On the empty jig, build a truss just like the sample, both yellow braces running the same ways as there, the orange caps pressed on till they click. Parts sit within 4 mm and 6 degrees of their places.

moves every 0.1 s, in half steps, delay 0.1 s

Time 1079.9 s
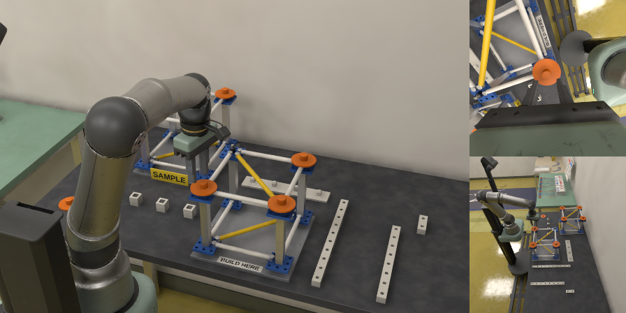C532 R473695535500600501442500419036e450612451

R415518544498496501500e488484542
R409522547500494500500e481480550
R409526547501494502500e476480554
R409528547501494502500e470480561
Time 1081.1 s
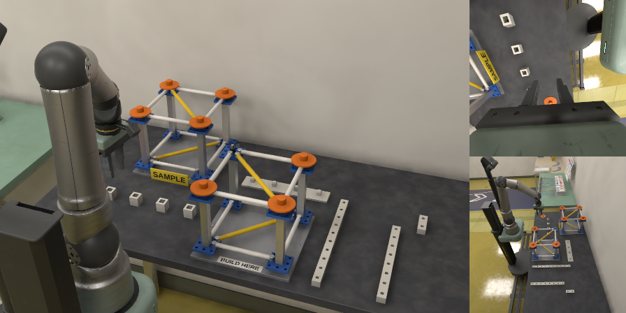C532 R414712566500600500455500411036e420603490

R412536548501494502500
R412538549503492501500e413526551
R414540547503492501500
R414542547501494502500
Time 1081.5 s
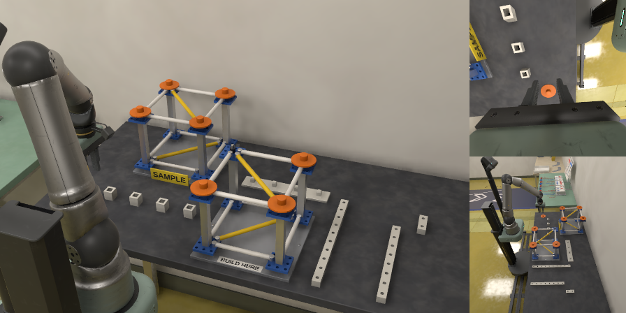C532 R394721577500600500460500408036e400607503

R418548547501494502500
R423554543
R437560534502496499500
R457562526
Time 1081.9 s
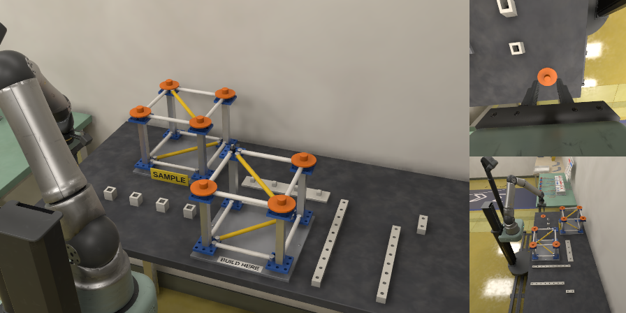C532 R376732586500600500464500407036e384616514

R478550514501498502500
R493532505
R501516502
hold
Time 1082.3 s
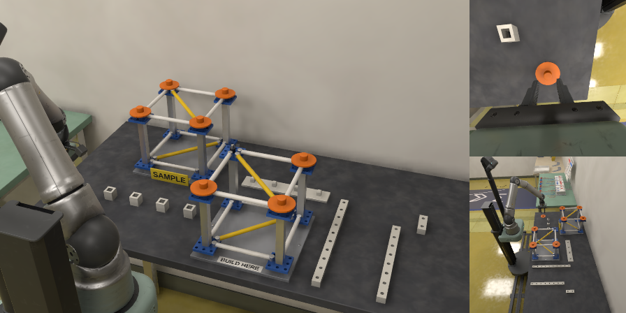C532 R372742589500600500465500406036e377623521

hold
hold
R499508498
R499518498
